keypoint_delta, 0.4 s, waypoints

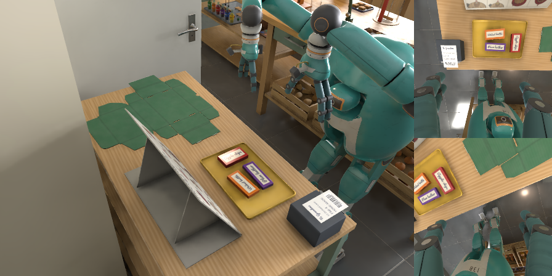R 167 681 1120, 3 99 -15, -16 15 97, 126, tips 0 -75 146, 12 74 147, -12 74 147. L 288 553 800, 0 100 0, -49 0 87, 126, tips 0 75 145, 12 -74 147, -12 -74 147. Base. Camera 888, 1 65 76, 100 -2 0

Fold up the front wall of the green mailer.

R500500501t500500500i500500500m500500500 L500500501500499500500499500 B512445499
